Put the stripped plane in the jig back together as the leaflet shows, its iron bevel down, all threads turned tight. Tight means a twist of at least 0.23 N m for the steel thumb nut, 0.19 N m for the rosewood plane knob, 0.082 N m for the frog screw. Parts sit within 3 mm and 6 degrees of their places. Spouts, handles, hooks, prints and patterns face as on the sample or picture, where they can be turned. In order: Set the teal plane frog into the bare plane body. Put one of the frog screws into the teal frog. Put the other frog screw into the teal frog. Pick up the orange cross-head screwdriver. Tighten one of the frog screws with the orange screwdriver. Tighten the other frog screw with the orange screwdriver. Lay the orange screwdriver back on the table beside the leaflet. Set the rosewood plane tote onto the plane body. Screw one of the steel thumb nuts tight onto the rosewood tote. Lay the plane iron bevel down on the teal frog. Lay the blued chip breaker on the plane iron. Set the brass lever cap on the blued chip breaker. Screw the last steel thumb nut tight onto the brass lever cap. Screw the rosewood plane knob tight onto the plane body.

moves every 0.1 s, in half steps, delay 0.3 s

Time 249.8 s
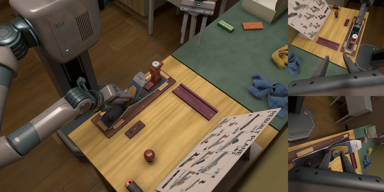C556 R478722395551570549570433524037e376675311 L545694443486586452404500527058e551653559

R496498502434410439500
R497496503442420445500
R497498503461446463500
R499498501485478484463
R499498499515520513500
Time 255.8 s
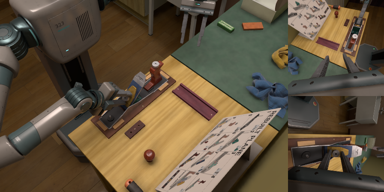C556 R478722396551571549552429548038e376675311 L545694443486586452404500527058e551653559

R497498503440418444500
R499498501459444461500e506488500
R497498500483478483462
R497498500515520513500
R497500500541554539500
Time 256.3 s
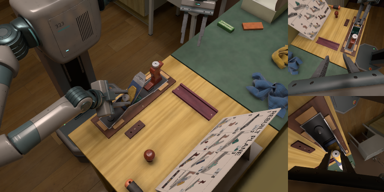C556 R478722396551571549473459587038e377671311 L545694443486586452404500527058e551653559

R497500500558578555500
R497500500566590561500e500512503
R497500500568594565500
R497500500569594567500
R496500502570594565500
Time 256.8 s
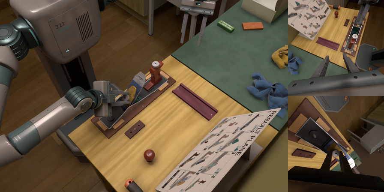C556 R479722396551571549506440580027e377672311 L545694443486586452404500527058e551654558

R496500502570596565500
R496500502570596565500e496516502
R496500502570594565500
R496500502570594565500
R496500502569594564500e496514502
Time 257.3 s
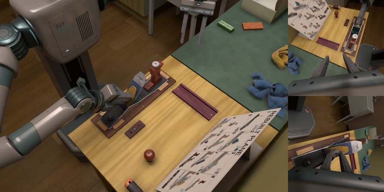C556 R478722395551571548577437510027e376676311 L545694443486586452404500527058e551653559

R496498502570596565500
R497498503570596565500
R497498503570596565500
R497498503569596564500e500514503
R497498503569596564500
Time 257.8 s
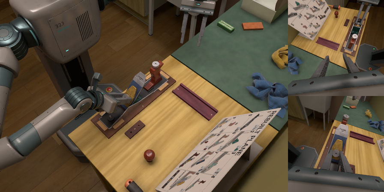C556 R478722396551571549572496430027e376678312 L545694443486586452404500527058e551653559

R497498503569596564500
R499498501569596564500e502516504
R499498501569596564500
R499498501568596565500
R499498501568596565500e503514503
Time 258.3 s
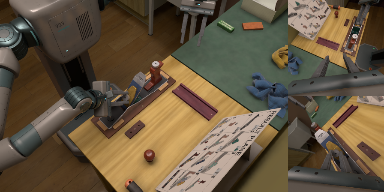C556 R478722396551571549504555416027e376682312 L545694443486586452404500527058e551653559

R500498500568596565500
R500498500568594565500
R500498500565590563500e503514503
R500498500560582556500
R500500500541556539500
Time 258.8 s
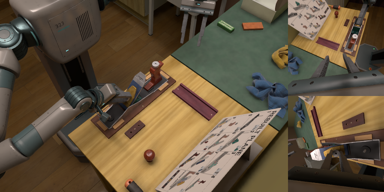C556 R478722396551571549428566480027e376685313 L545694443486586452404500527058e551653559

hold
R497500500506508505500
hold
hold
R497500500479472479510
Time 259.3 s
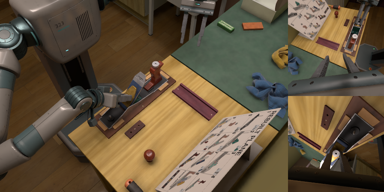C556 R478722396551571549415532543027e376688314 L545694443486586452404500527058e551653559

R497500500458442460500e498490496
R496500502440418444500
R496498502434410436500
R496500502432406435500e498482496
R496500499431404433500
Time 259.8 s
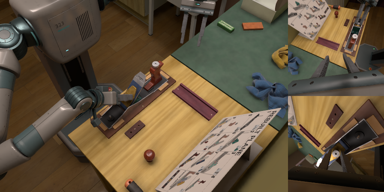C556 R478722396551571549415548519037e376687313 L545694443486586452404500527058e551653559

R497500497431404433500
R497500500431404433500
R499500499431406433500e500484497
R497500500431406433500
R497498497431406433500
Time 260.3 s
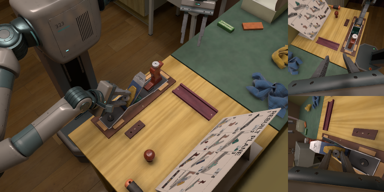C556 R478722396551571549465569437037e376684313 L545694443486586452404500527058e551653559

R499498499431404433500
R499498499430404435500e501482496
R499500499430404435500
R499498499430406435500
R499498499432406435500
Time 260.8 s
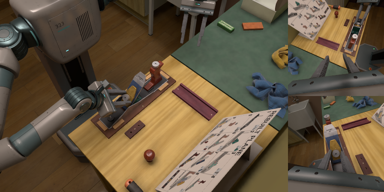C556 R478722396552570549550522416037e376681312 L545694443486586452404500527058e551654559

R500498500432404435500e503482497
R500498500432404435500
R500496500431404433500
R499498501431406433500
R499498501430406435500e505484497
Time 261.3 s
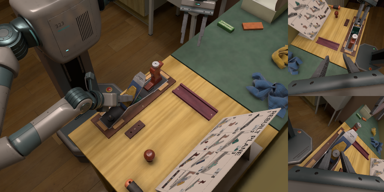C556 R478723396551571549586453478037e376677312 L545694443486586452404500527058e551653559

R499498501430406435500
R499496501431404433500
R497496503432404435500e504480498
R496496502434408436500
R496498502439418443500
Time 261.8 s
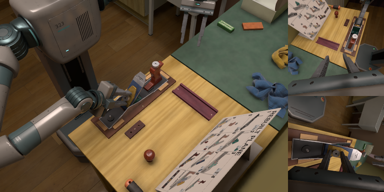C556 R479722396551571549537431562037e377674311 L545694443486586452404500527058e551653559

R497498503459446461500
R499498501484478485462
R499498499515520513500
R499500499539554537500e501506501
R499500499557578553500
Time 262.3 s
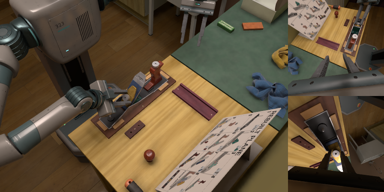C556 R479722396551571549467464587037e377671311 L545694443486586452404500527058e551653559

R499500499566590561500
R499500499568594565500e497516500
R497500500569596567500
R497500500570596565500
R497500500570596565500e500512503
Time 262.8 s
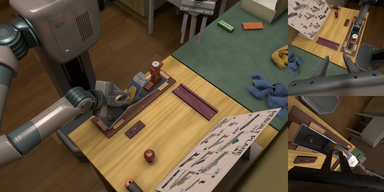C556 R479722396551571549523434571026e377672311 L545694443486586452404500527058e551653559

R497500500569594564500
R497500500569594564500
R497500500570596565500
R496500502570596565500
R496500502570596565500e497516503
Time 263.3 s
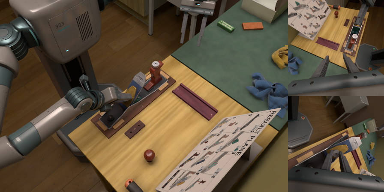C556 R478722396551571549583445493026e377676311 L545694443486586452404500527058e551654559

R496498502570594565500
R497498503570594565500
R497498503570594565500
R497498503570596565500e499512501
R499498501570596565500
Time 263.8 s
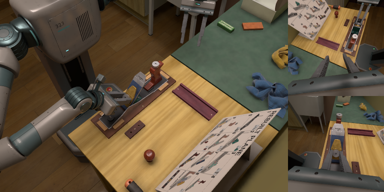C556 R478723396551571549566503425026e376679312 L545694443486586452404500527058e551653559

R499498501570596565500
R499498501569594564500
R499498501569594564500e502516504
R499498501569594564500
R499498501570596565500
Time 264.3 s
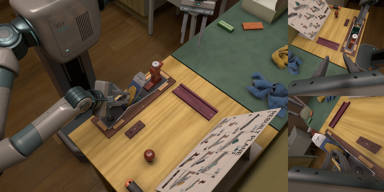C556 R478722396551571549477566428026e376683312 L545694443486586452404500527058e551653559

R500498500570596565500
R500498500567592563500e500512503
R500498500560582556500
R500498500539554537500
R499498501519526517500
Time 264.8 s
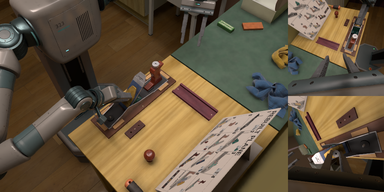C556 R478722396551571549420560497026e376687313 L545694443486586452404500527058e551653559

R497500500506508505500
hold
hold
R497500500480472480511
R497500500458442460500
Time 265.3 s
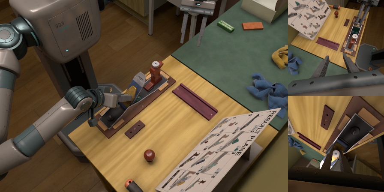C556 R478722396551571549415532543026e377688314 L545694443486586452404500527058e551653559

R497500500441418443500
R496498502434410436500e498484496
R496500502432406435500
R496500502431406433500
R496500499431404433500e496482496
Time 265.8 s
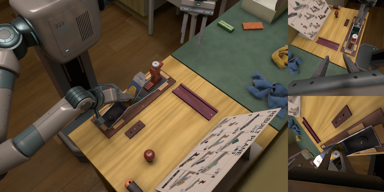C556 R478722396551571549418558502037e377687313 L545694443486586452404500527058e551653559

R496500499431404433500
R497498497431404433500
R499500499432406435500
R499498499432406435500e500484497
R499498499431406433500
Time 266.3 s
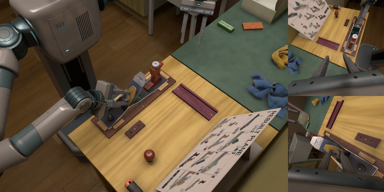C556 R478723396551571549482564426037e376683312 L545694443486586452404500527058e551653559

R499498499431404433500
R499500499431404433500e504482498
R500500500430406435500
R500498500431406433500
R500496500431404433500
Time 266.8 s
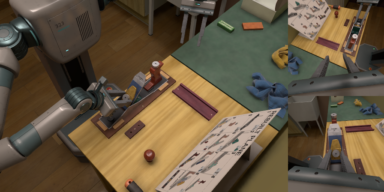C556 R478723396551570549564507423037e376680312 L545694443486586452404500527058e551653559

R499498499431404433500e500482497
R500496500431404433500
R499498501430406435500
R499498501430406435500
R499498501431406433500e506482500
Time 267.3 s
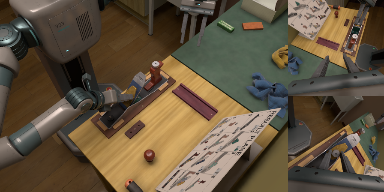C556 R479723396551570549582442497037e376677311 L545694443486586452404500527058e551653559

R499496501431404433500
R497496503432406435500
R496496502434410439500
R497498503440418444500
R497498500459444461500
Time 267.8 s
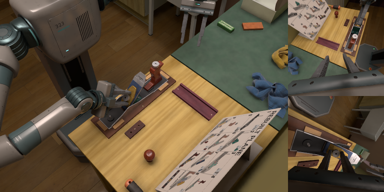C556 R479722396552570549519435574037e377673311 L545694443486586452404500527058e551653559

R497498500482478484463
R497498500515520513500e500498500
R497500500539554537500
R499500499556578555500
R499500499565590563500
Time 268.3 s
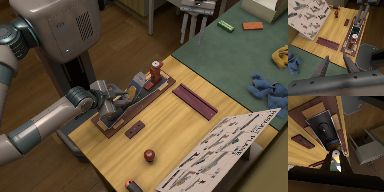C556 R479722396551571549467464587028e378671311 L545694443486586452404500527058e551653559

R497500500568594565500e497518500
R497500500569596567500
R497500500569596567500e497514500
R497500500569596567500
R497500500569594567500
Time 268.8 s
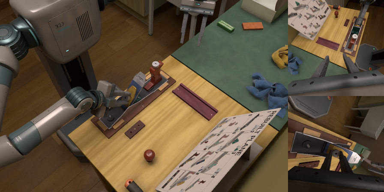C556 R479722396551571549540430560027e377673311 L545694443486586452404500527058e551654559

R496500502569594564500e496514502
R496500502570594565500
R496500502570594565500
R497498503570596565500
R497498503570596565500e499516501
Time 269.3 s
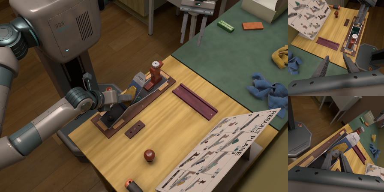C556 R478723396551571549586455475027e376677311 L545694443486586452404500527058e551653559

R497498503570596565500
R497498503570594565500
R499498501569594564500e502516504
R499498501569594564500
R499498501570596565500
